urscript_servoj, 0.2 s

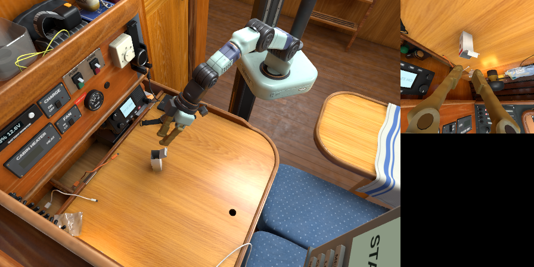R joints 64 48 58 -11 39 36, 260 -474 920, 14 -57 -81, 99 0 17, 21. Torso joints 648. Camera 693 -524 1562, -53 20 -82, 30 95 4
servoj([1.1171, 0.8456, 1.0151, -0.2000, 0.6734, 0.6240])
rq_move(202)
set_torso([0.648])

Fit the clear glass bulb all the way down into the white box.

servoj([1.1011, 0.7630, 1.1198, -0.2189, 0.6583, 0.6551])
rq_move(102)
